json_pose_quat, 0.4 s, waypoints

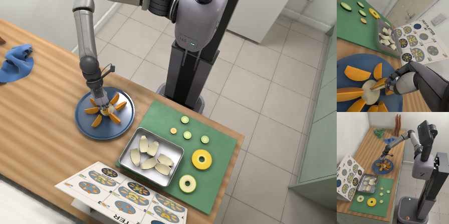R 478 -202 89, 0 0 -100, 69 73 0, 0, tips 11 32 104, 16 40 104, 5 37 57, -8 34 51. Base. Camera 800 160 1016, -42 -11 -90, -44 89 10
{"arm": {"position": [0.478, -0.202, 0.089], "rotation": [0.000, 0.370, 0.929, 0.000], "gripper": 0.000, "thumb": [0.011, 0.032, 0.104], "index": [0.016, 0.040, 0.104], "middle": [0.005, 0.037, 0.057], "ring": [-0.008, 0.034, 0.051]}, "base": [0.000, 0.000, 0.000]}

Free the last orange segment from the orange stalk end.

{"arm": {"position": [0.490, -0.198, 0.089], "rotation": [-0.003, 0.370, 0.929, 0.002], "thumb": [0.012, 0.036, 0.102], "index": [0.017, 0.037, 0.102], "ring": [-0.008, 0.035, 0.050]}, "base": [0.000, 0.001, 0.000]}
